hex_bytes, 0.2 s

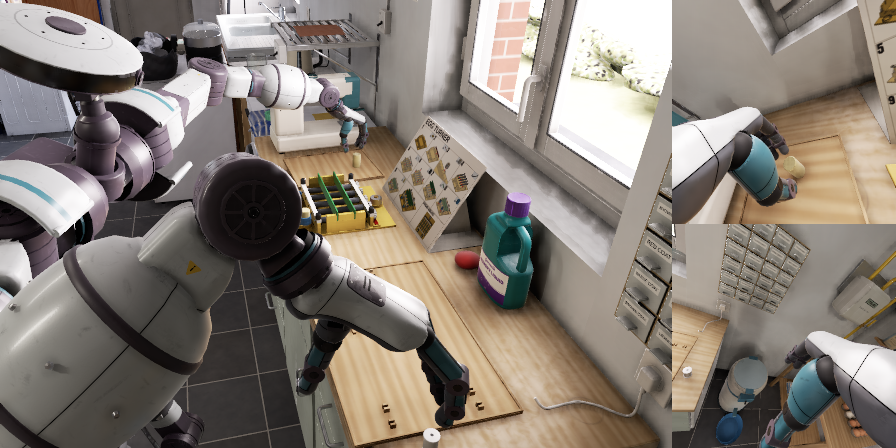R 44 444 398, 0 100 0, 99 0 -17, 119, tips 21 -14 152, 30 130 154, 6 130 155. L 70 822 1910, 1 100 0, -77 0 -63, 45, tips 21 -26 153, 30 -90 155, 5 -91 155. Base. Camera 922, 0 52 85, 100 -1 0

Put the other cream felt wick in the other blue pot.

8008008008008008000008008008008008008008008008008077A48628008008009F9800800800800800800800800800800800800
